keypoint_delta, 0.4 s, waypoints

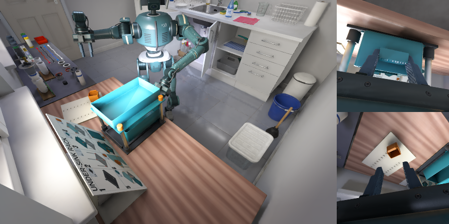R -518 460 967, 1 94 -33, 100 0 3, 42. L -88 670 744, -48 69 -55, 76 0 -65, 54. Base. Camera 742, 0 71 70, 100 0 0

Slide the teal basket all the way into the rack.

R500500500 L480499477490498504507498489 B500500500
